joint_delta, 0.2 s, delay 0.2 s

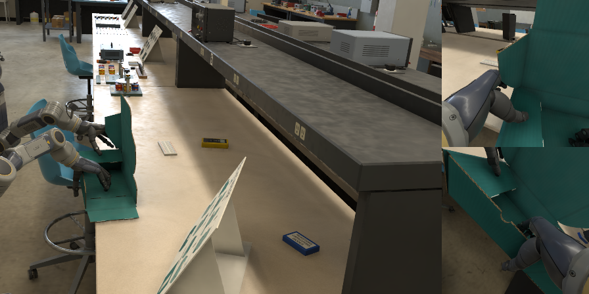R joints 71 60 -113 122 22 -59 51, 416 -155 890, 8 2 -100, 96 27 8, 87, tips 15 -3 125, 20 101 126, 3 98 122, -12 90 122, -28 91 109. L joints 34 15 -71 114 -18 -67 85, 501 22 971, 44 -53 -73, -85 -50 -15, 81, tips 18 -3 125, 21 -100 126, 4 -97 125, -12 -98 122, -27 -91 109. Torso joints 606. Base. Camera 279 -1758 1623, 33 88 -33, 94 -33 7

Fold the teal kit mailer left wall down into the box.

R478505503472544488490485t500500500i500499500m501493503r500500500l500502499 L338574556470453292634492t497494500i500497499m500508500r500508500l499505500 T499 B500500500
